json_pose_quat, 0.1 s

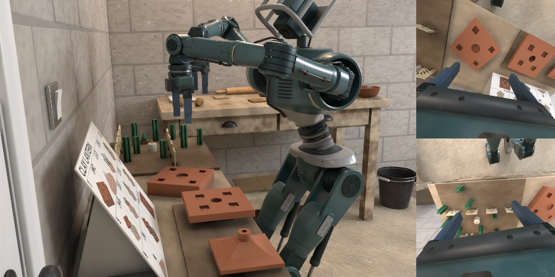R 330 -256 274, 0 0 -100, 0 100 0, 110. L 513 121 247, 0 0 -100, 0 100 0, 110. Base. Camera 843 1291 479, -32 -92 -24, -94 34 -3
{"right": {"position": [0.330, -0.256, 0.274], "rotation": [0.000, -0.001, -1.000, 0.000], "gripper": 0.110}, "left": {"position": [0.513, 0.121, 0.247], "rotation": [0.000, 0.000, 1.000, 0.000], "gripper": 0.110}, "base": [0.000, 0.000, 0.000]}

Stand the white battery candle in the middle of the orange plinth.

{"right": {"position": [0.329, -0.256, 0.274]}, "base": [0.006, 0.003, 0.111]}
